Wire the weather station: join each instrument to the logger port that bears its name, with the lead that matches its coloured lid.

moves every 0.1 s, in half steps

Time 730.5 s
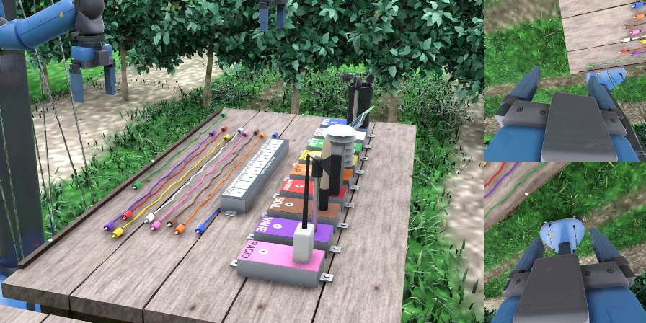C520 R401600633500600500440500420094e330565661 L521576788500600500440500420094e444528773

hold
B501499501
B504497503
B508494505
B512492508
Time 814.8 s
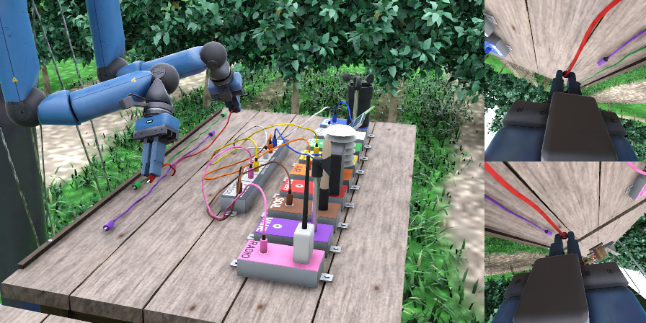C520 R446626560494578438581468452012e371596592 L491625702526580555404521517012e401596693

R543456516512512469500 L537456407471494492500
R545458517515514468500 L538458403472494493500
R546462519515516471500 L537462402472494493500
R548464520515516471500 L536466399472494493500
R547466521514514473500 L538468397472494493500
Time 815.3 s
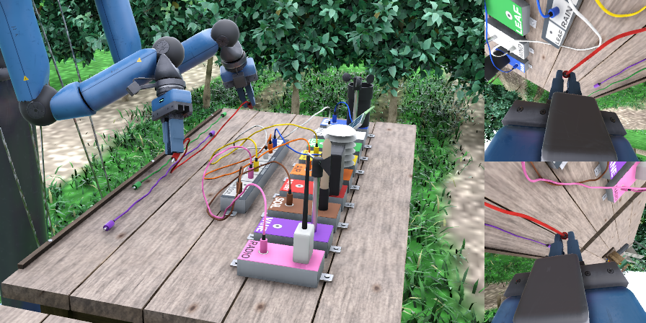C520 R459614566510585448562454436012e379595592 L501614675530589533405530504012e417593685

R545470523515514474500 L538470397472494496500
R546472526517516475500 L536474396472494496500
R546474526517518478500 L537478394471492498500
R546478526516518480500 L536480393473492499500
R547482527517518478500 L536482393473492499500
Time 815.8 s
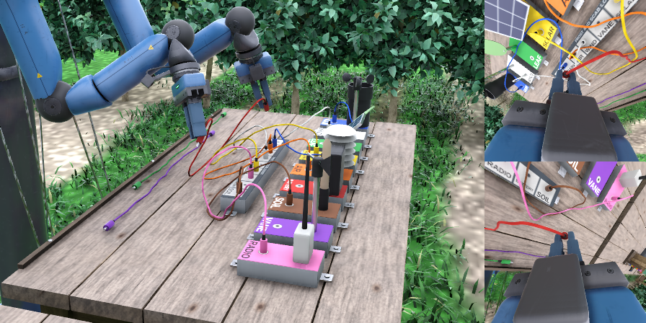C520 R473606573523589460537454419012e388593593 L512606642530595510406531487012e431586674

R547486527519518476500 L536488393472492501500
R546492526520520478500 L534494392470492502500
R545498527520522478500 L534500392469490501500
R543506526520522478500 L533508396469490501500
R543516523522520479500 L532516401470490502500
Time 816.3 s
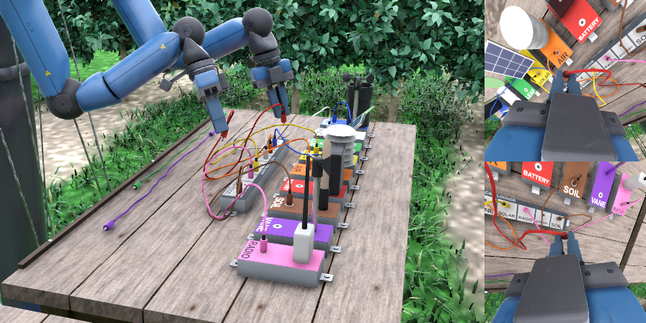C520 R486606581535589471510466407012e394591593 L522607613528595486407524471012e441577664

R541524522522522479500 L531526409469490504500
R535534520522522479500 L527536417468490502500
R531546519522522479500 L524546427468490502500
R526554515522522479500 L520554439469488504500
R520564513522522479500 L517566452469488504500
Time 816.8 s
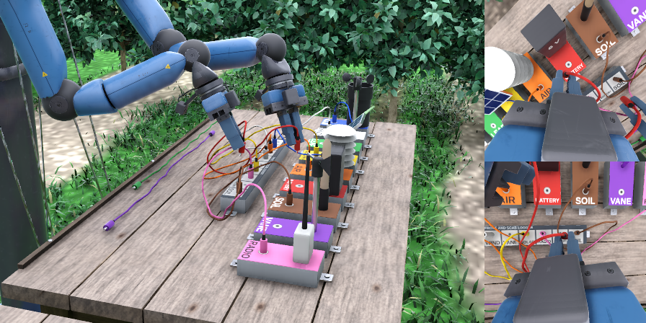C520 R495617585546586480487484402012e392592593 L528617593527589464410510458012e447571659

R514570508522522479500 L513572464470490502500
R508562506516516482500 L508564481478492503500
R503546502511510489500 L503548492486494502500
R499524502507506495500 L500526500493496499500
hold
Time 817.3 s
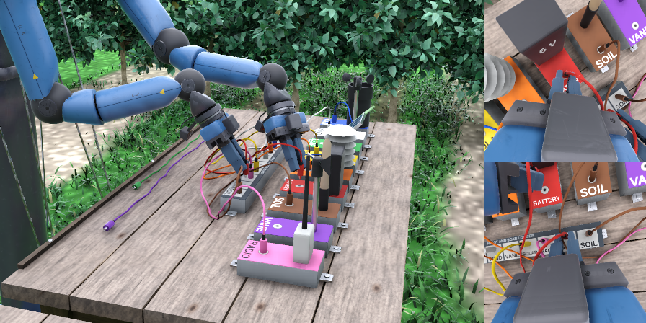C520 R497631587555582484472501404012e386593592 L530631587528582450413500450012e448571660

hold
hold
hold
hold
hold
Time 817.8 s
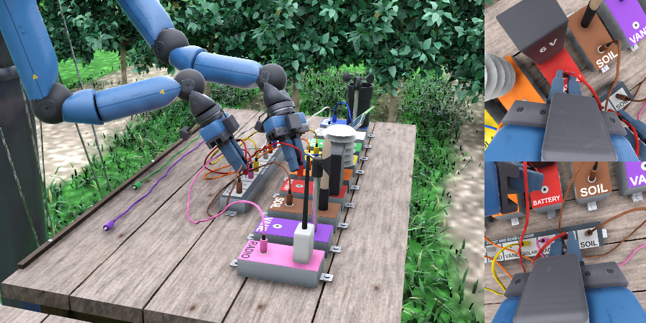C520 R497631587555582484472500404012e386593592 L530631587528582451413500450012e447571660

hold
hold
R498500493 L500504500
R497504488498500499500 L500508500
R497512490 L498510499
R498520496 L498510499
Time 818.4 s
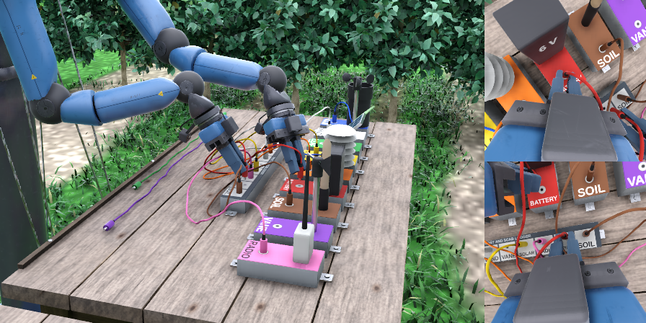C520 R497632585555582484472500404012e385594592 L530633587528582451413500450012e448571660

R501516506 L500508500
R503506512 L500508500
R504500511 L499506502
hold
R499498502
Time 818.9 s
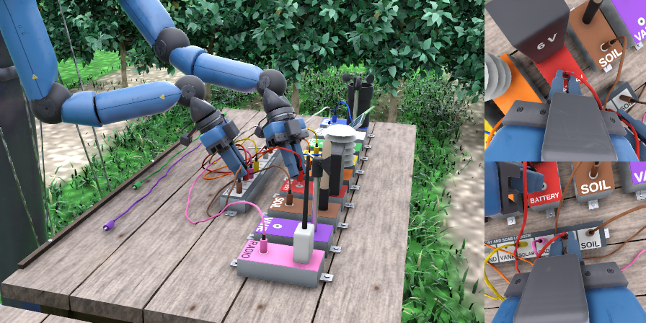C520 R497634587555582484472500404012e385593592 L530634587528582451413500450012e448570660

hold
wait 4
R500500500 L497498500
hold
hold
L500500500
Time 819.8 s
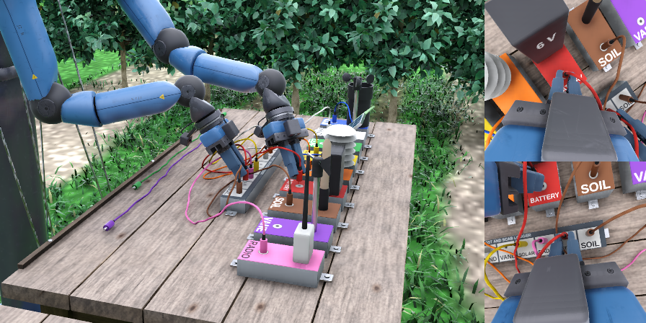C520 R497634587555582484472500404012e385594592 L530634587528582451413500450012e448571660

R500502500 L500504500
R500508500 L500508500
R500516500 L500514500
R497522500500500503500 L499522502
R497526500501500506500 L498528503502500504500
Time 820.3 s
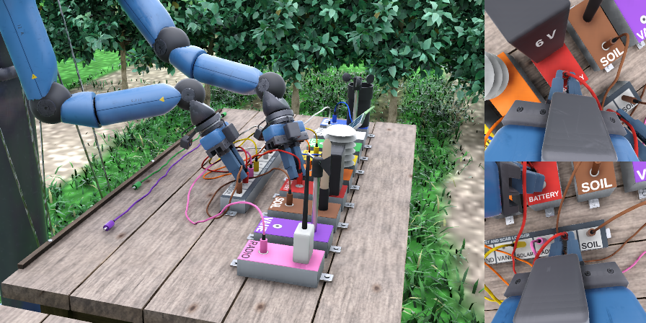C520 R497636587556581483472500404012e385593592 L530636587529582450413500450012e448570659

R496534499501500508500 L496532502505500507500
R494536501503500510500 L495536503
R494538501 L495538503507502508500
R496532499503500510500 L495536503
hold
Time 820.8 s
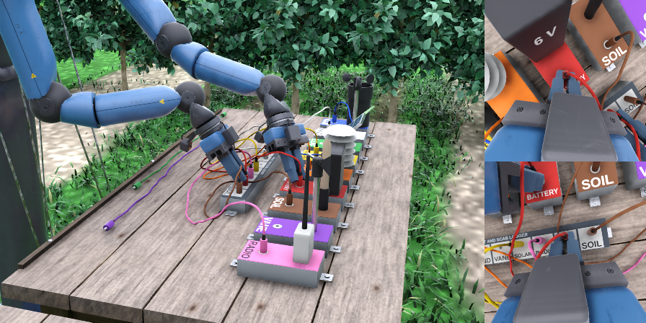C520 R497638587555582483472499404012e386593592 L530638587528582450413500451012e451567658

R497522498502500507500 L496522502503500502500
R498504499503500502500 L497504500500500500500
R500496500502500501500 L497496500500500500500
R500494500 L497494500
hold
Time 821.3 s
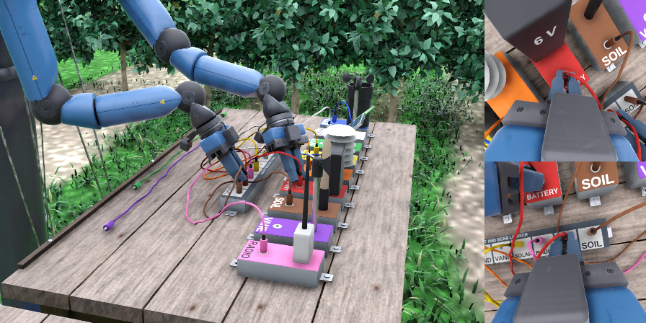C520 R497638587555582484472500404012e385594592 L530638587528582450413500450012e448570659

hold
R500494500500500497511 L497494500498500499512
hold
hold
hold
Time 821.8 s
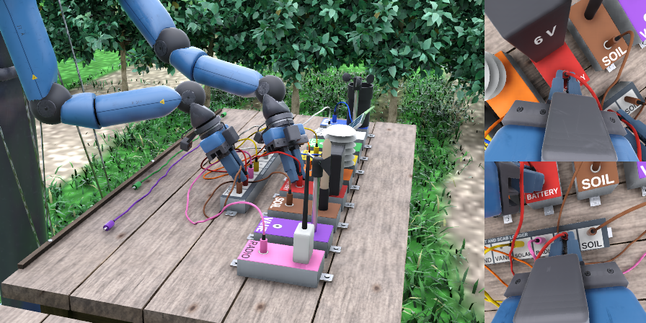C520 R497638587555582484472501404013e385594592 L530638587529582450413500450016e448570660

hold
R497502500
R494490501498496503500 L499490504504502501500
R485468503491490508500 L499470512511506499500
R475446503484486513500 L490448525518508496500
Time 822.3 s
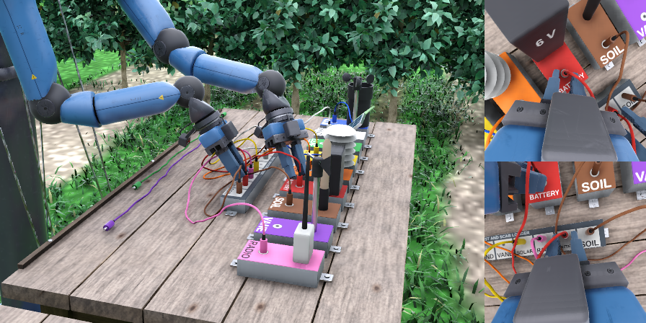C520 R496634587554583484475497403023e384594592 L529634588528583453412503452024e447571660

R464432500481482518500 L481434541524508496500
R458428495481480521500 L475432551527510495500
R456436488480478522500 L471438559528510497500
R455448483478478521512 L469448565530510498512
R456458478478478521500 L466456572531510496500
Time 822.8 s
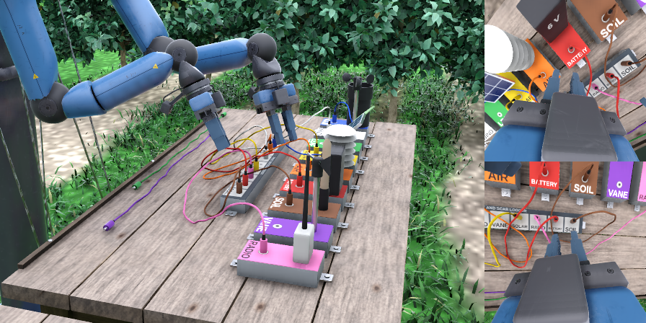C520 R485616585542588477497476403023e385593593 L522617603528592472409517463024e441577664

R453466473480478522500 L463464580531510496500
R451472469480478522500 L459474585530510498500
R449482468478480521500 L459480590528510497500
R448490466480480522500 L459488595530510498500
R447496464479480524500 L459496597530510498500
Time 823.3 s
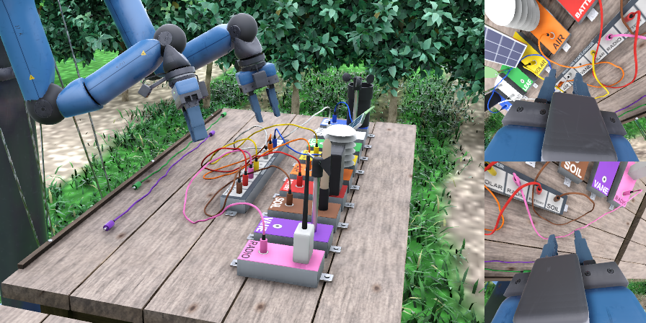C520 R471610577530590467524460412035e383594592 L512610627530595495407528478036e432585670

R450502460479480524500 L458502599530510498500
R448506459481480524500 L456508601531510499500
R448510459483480525500 L455514602531510499500
R447516461482480526500 L456516601530508501500
R447518461482482526500 L456518601530508504500
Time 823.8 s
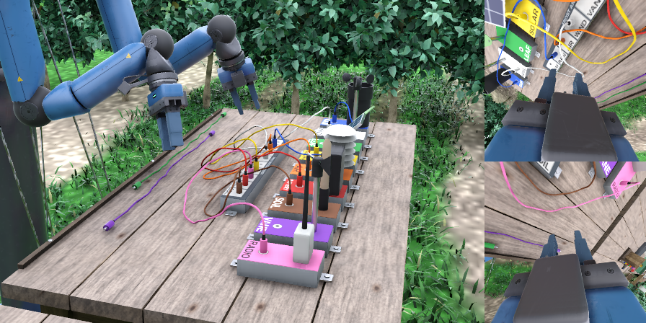C520 R458611567518588457548454425035e375595591 L501612652532593516406534494036e419592681

R448520462482482526500 L456522598530508504500
R452520464483484528500 L456524595530506504500
R452522467483484528500 L457524591531506506500
R452524467485484529500 L459524587529506508500
R455526470484486530500 L460524583529504508500
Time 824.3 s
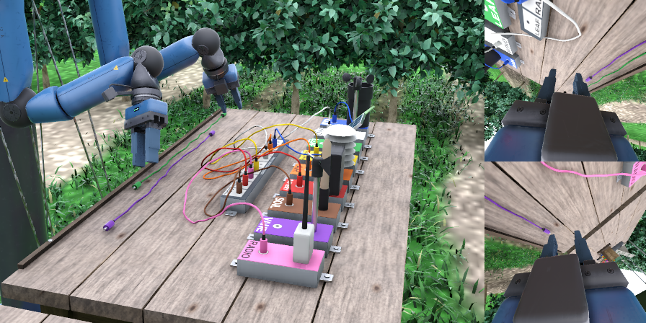C520 R442618556502583444573460444035e366596591 L488619681530586541405528510036e403595690

R458526472484488530500 L461526579529504508500
R460528473486486530500 L463528573531504509500
R461530475486486530500 L464530571530504511500
R465532477485488532500 L466530565528504509500
R468532480485486532500 L469532559528504509500
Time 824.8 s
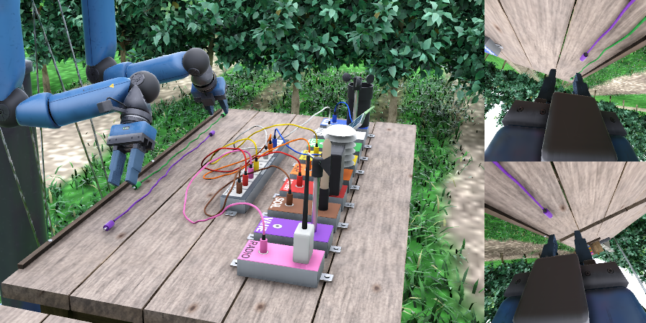C520 R432626549488573433587476458035e360596591 L479626699525575561403516520036e391596696

R469534481486486530500 L472534555528504509500
R472536483486486530500 L477534548528504509500
R477530487489488527500 L480530538525504510500
R486522492492492519500 L486522524518504506500
R492514497494496511500 L493512512510502503500
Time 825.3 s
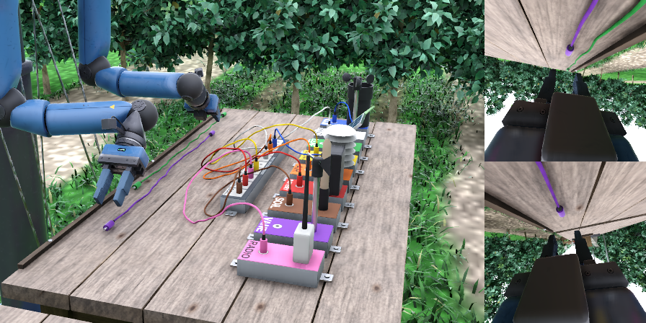C520 R425635544478559422596498472035e358596591 L472635713522559578404501526036e385595699

L496504505
R500500500
hold
hold
R503516500502498501484 L504516498500502500484
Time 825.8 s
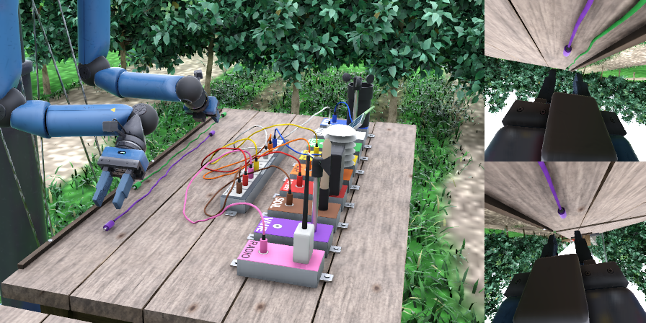C520 R425636544478558421596500472035e358596591 L471636714522557579404500526036e385595699

R506532499 L507534498
R504536498500498500500 L504538498
R500534500 L501534498
R499530502 L500528500
R499522502 L500522500
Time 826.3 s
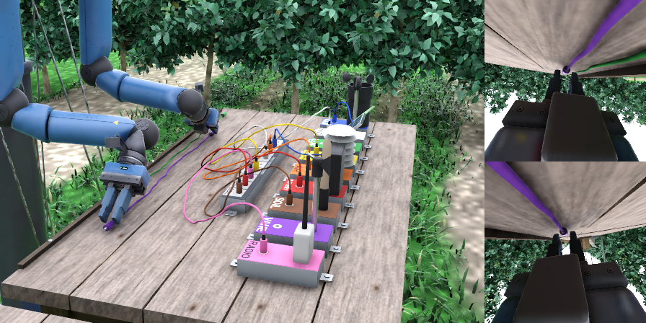C520 R425645544478558421596500473019e359596591 L472645713522557579404500527020e387595698

R500514500 L500514500
R500508500 L500508500
R500504500 L500504500
hold
R500502500500500500480 L500502500500500500480
hold
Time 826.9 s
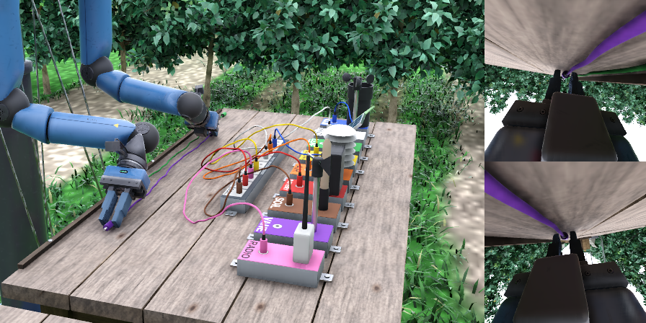C520 R425647544478557421596500474019e360596591 L472647713522557579404500527020e388596698

hold
hold
hold
hold
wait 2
R508486499505502494500 L505486494492498497500
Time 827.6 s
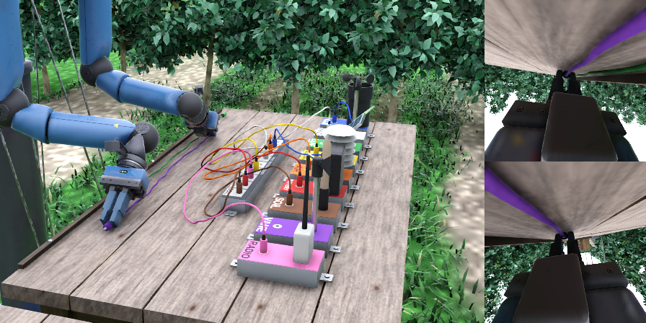C520 R425647544478557421596500473012e360596591 L472647713522557579404500527012e388596698

R515466497510506487500 L508468486485494490500
R522450495514508486500 L510452477478488485500
R529442495515510481500 L512442471475486483500
R538440494517510478500 L516440464474486482500
R543442493517510478500 L518442458472486481500
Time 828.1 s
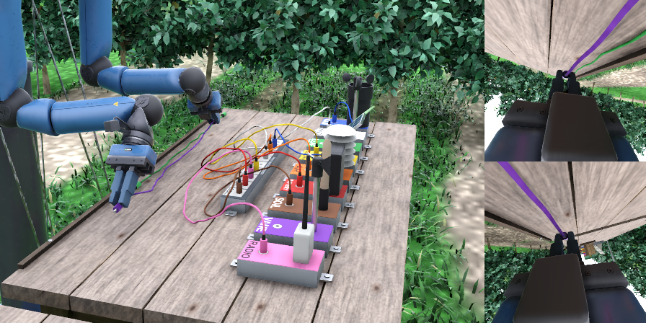C520 R432634543483571431593489466011e363596591 L475634706524569568403518515012e388596698

R547444491517510478500 L520446455472486481500
R553446491517510478500 L521450450472486481500
R556450490517510478500 L525454446472486481500
R559454490516510480500 L526456444474486482500
R561456490517510478500 L527458440472486483500
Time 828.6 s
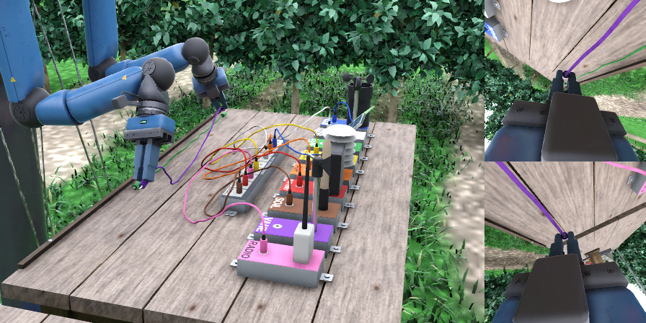C520 R447619540493583445586477454011e377595589 L481620692530581551407537495012e395596695

R564460489517510478500 L528462435471486482500
R567462489517510478500 L529466434472484483500
R568464488519510479500 L529468431472484483500
R571468487520510480500 L528470428471484485500
R573472488522512479500 L530472427471482485500
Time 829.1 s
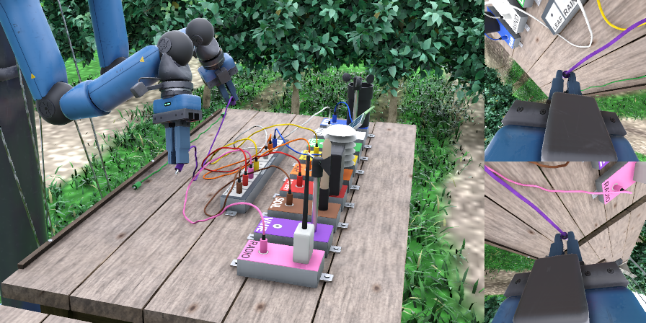C520 R466609537506592461575470441012e394590582 L489610673537587533417547470012e405595689

R571476490522512479500 L531476425470482486500
R571480490520510480500 L529480424471482488500
R571486490522512482500 L528486425470482489500
R570490492523512480500 L525490426470482489500
R567496492523512480500 L526496429472480491500
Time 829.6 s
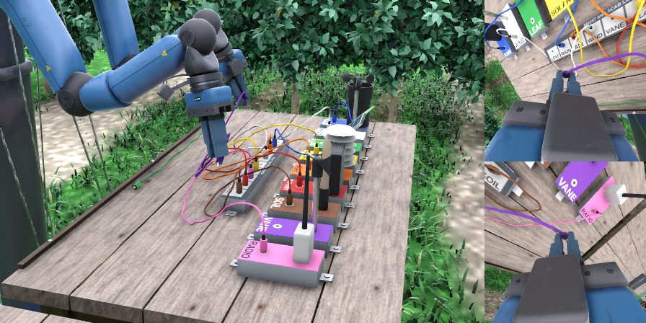C520 R486604534520596480561472426012e408583573 L497606652542589516430543443012e415593681

R565504492525512481500 L524502430471480492500
R561512490524512483500 L522510433471480492500
R557520492524512483500 L521518438471478492500
R553528494525514481500 L519526444469478494500
R548538494525514481500 L517532450471480495500
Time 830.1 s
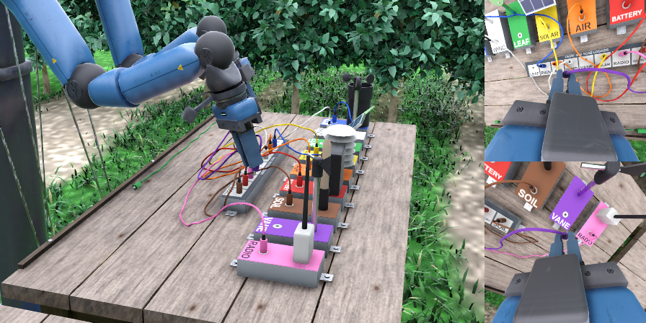C520 R502608532533594497549480415012e414577566 L503609635547588502446530422012e418591677

R542546495524512483500 L515542456472480493500
R537556496524512483500 L512554461471478492500
R528566497524514483500 L509564469469478494500
R520570498522514482500 L506566477471480495500
R510560500517510485500 L503558487478484495500
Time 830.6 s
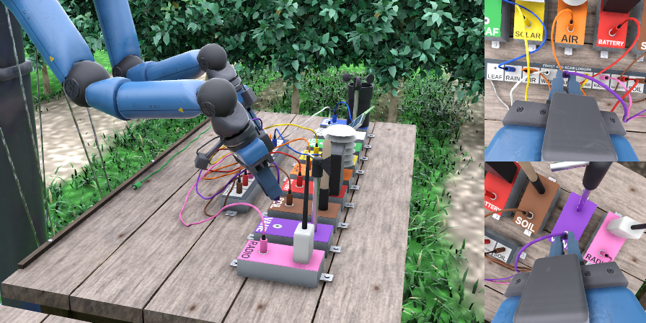C520 R513625531550585515534496406012e414575562 L507625623553584487467506406012e415593679

R502546501512506491500 L501544496485490496500
R499524502507504495500 L500522500
L499506502498498499500
hold
L499500502500500500500
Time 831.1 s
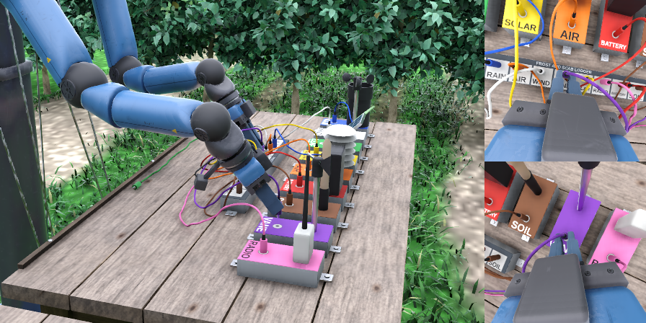C520 R513631531555582518530500405012e413576562 L507631623555582484472500404012e413593681

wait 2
R500500500
hold
R500502500 L502498494
R499508502 L507498485
R500510500 L507508485
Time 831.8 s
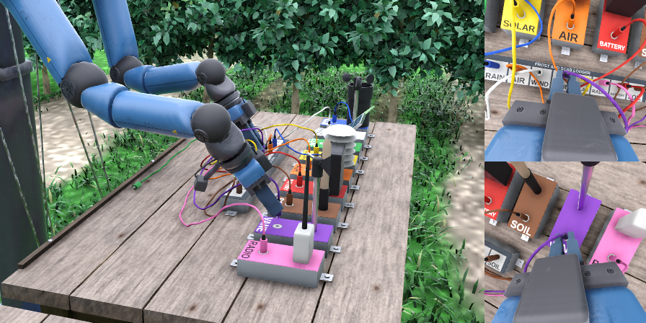C520 R513632531555582518531500405012e413576562 L508631621555582484472500404012e414593680

R500510500 L503520492
R500510500 L496520505
R499510502 L492510517
R499504502 L492502517
R500500500
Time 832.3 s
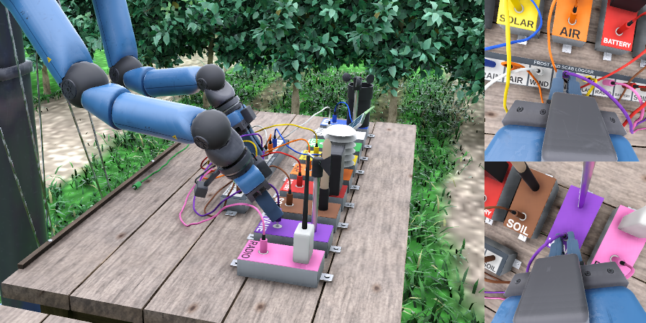C520 R513635531555582518531500405011e413576561 L508635622555582484472500404012e412593681

R500500500
hold
hold
hold
hold
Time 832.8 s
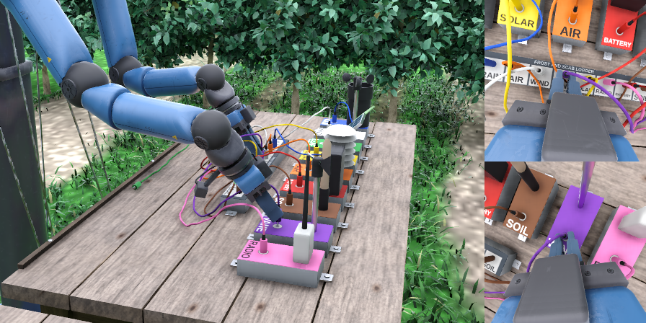C520 R513635531555582518531500405011e413576561 L507635623555582484472500404012e412593681

R499504502 L499504502
R500510500 L500510500
R500518500500500503500 L500518500502500501500
R497524500 L500524500500500503500
R496528502501500506500 L499530502502500504500
